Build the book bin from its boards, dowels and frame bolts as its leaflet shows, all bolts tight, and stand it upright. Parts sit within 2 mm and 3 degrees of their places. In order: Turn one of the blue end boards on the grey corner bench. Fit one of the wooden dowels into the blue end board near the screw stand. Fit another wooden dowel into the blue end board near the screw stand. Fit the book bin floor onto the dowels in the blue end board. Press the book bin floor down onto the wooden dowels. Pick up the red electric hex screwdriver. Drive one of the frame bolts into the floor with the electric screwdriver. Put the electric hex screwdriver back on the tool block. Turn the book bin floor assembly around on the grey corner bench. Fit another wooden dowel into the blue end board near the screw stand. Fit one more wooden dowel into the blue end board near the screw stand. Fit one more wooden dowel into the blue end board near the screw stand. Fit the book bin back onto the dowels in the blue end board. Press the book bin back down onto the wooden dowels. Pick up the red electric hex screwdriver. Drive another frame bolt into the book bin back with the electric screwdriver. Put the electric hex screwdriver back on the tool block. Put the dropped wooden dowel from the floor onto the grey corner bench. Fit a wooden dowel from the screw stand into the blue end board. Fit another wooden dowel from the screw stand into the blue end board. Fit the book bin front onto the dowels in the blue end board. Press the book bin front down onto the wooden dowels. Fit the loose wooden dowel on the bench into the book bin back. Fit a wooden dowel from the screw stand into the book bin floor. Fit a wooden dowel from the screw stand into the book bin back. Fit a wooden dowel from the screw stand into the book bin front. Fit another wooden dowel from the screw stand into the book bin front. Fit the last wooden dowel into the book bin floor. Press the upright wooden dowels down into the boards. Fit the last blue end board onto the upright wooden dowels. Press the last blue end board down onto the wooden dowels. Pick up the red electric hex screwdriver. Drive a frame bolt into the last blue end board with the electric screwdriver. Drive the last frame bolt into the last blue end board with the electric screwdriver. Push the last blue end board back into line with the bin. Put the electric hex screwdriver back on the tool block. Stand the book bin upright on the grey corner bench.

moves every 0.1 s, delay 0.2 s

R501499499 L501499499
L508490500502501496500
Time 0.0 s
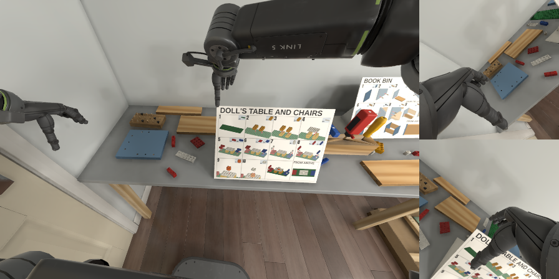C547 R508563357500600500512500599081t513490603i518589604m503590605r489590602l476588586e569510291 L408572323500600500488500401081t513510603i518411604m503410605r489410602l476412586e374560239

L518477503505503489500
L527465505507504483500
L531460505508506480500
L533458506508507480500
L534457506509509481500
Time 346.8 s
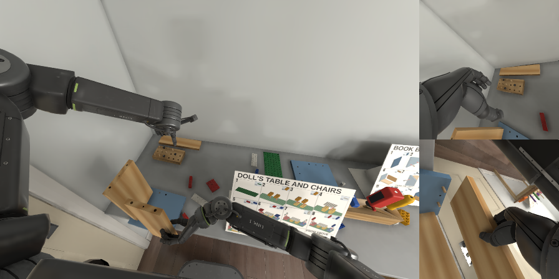C547 R464644285402504522483547413010t521536604i518562608m503554607r490547601l477570592e575621260 L462609354500600501555500417058t513496605i518426605m503425605r489425602l476424591e415529305

R480506510504499502500
R480506510504499502500
R481506510503499502500
R487504507
hold
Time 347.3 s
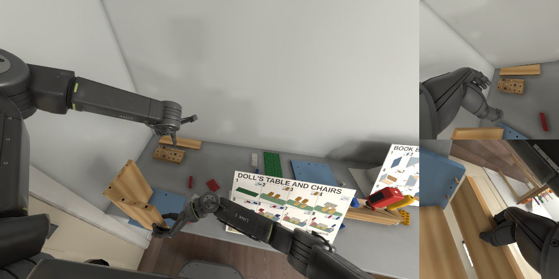C547 R455647290402500520483551415010t521536604i518562608m503554607r490547601l477570592e565621263 L462610354500600501555500417058t513496605i518426605m503425605r489425602l476424591e415529305

hold
hold
hold
hold
R501501498501501500500
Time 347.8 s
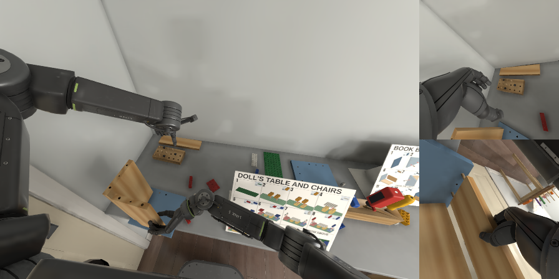C547 R452648292402499519483551416010t521536604i518562608m503554607r490547601l477570592e561621264 L462610354500600501555500417058t513496605i518426605m503425605r489425602l476424591e415529305

R501504498
R501506498
R501505498501500500500
R501504498
R501505499
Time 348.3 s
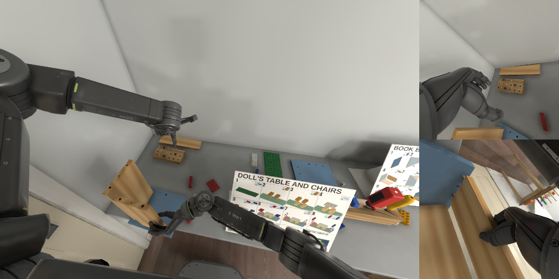C547 R452650291402499520482552417010t521536604i518562608m503554607r490547601l477570592e561622264 L462610354500600501555500417058t513496605i518426605m503425605r489425602l476424591e415529305

R501506499
R501506499
R501506499
hold
hold
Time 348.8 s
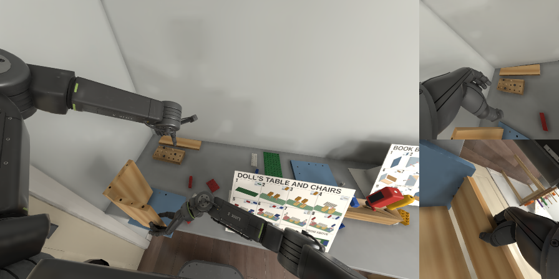C547 R451651292402498520482553417010t520535604i517562607m503554607r490547601l477570592e560622264 L462609355500600501555501417058t513496605i518426605m503425605r489425602l476424591e415530306

hold
R501503499500500499500t498516493i501491499m501496499r500502501 L500500499501493497500
R501502499t501500500i501500500m500499500r500499500 L500500499500486494500
R501501499t500499500i500501500m500501500r500501500l500501500 L500500499500482492500e504499502
R501500499t500499500i500502500m500502500r500501499l500502500 L500500499500481491500e507494501
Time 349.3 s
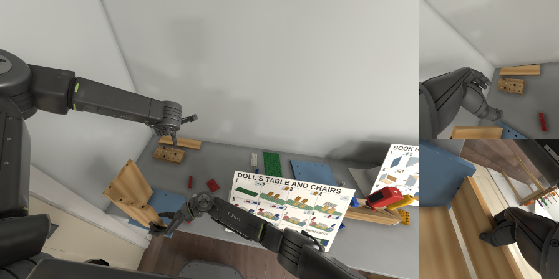C547 R451651292402499520482552417011t520534604i517562608m503554607r490547601l477570592e559622264 L462610355502600501559500419058t513496605i518426605m503425605r489425602l476424591e415530306

R503498499t499499499i500502499m500503499r500503500l500503500 L500499499500481491500
R505497498t500498499i500503499m500503499r500503500 L501499498500480491500
R509497497t497489500i500504499m500506499r500509501l500507499 L501499498500480491500
R513499496t495483500i500506498m500510499r500513501l500510497 L501500498500481492500
R523499494t494480501i500508499m501513499r500518501l500513495 L501501498500481492500e504498502
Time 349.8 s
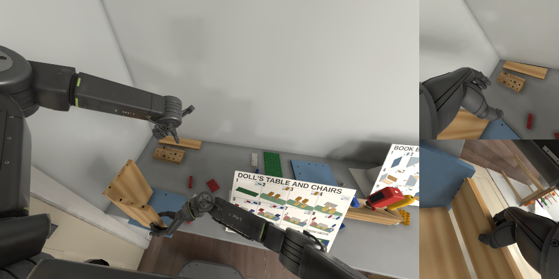C547 R453651291402499520483553417018t520531604i517566607m503557606r490550601l477573592e561622263 L463609354515599503579490440058t513496605i518426605m503425605r489425602l476424591e416529306

R532500492t495480500i500511499m501515499r499520501l500512493 L501500498500481492500e506494501
R538498492501499500500t497481500i501513500m500516500r500518500l500513491 L502500498500480492500
R539497493504498500500t498486500r500514500 L502500497499480492500
R533493497508496500500i500503500m500506500l500506496 L501500498499480492500
R525490502512494500500i500499500l499502498 L500500498499480492500
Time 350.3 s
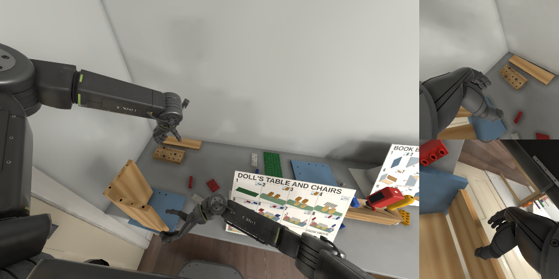C547 R464651289402500520483553417063t513503605i517581606m503578606r490577602l477590584e570622260 L463610354526596509591479465058t513496605i518426605m503425605r489425602l476424591e417528306

R516487506515491500500t500499500 L500500498500480492500e500502501
R510485509518490500500l499499501 L501499498500480493500
R507484511520489500500l500498502 L501499498499480493500
R507483511521489500500l500497503 L501499498499480493500
R507482511521488500500l500495503 L501499498499480494500
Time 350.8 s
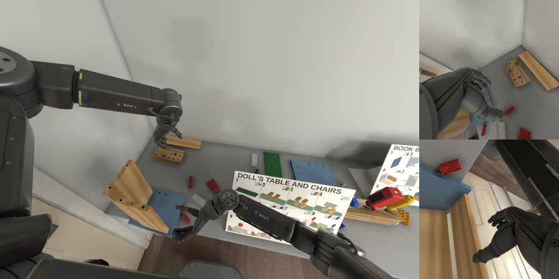C547 R473646291400497508492569428071t513498605i518581606m503581606r490582602l476593582e579618262 L464610354533593518595468494058t513496605i518426605m503425605r489425602l476424591e417530306

R506482511520488500500l500496503 L501499498499480494500
R506482511520488500500l500496502 L502499498499480494500
R506482512520489500500l500497502 L501499498498480494500
R506482511520489499500l500497502 L501499498498480494500
R506482511520489499500l500497502 L502499497498480495500e502501501
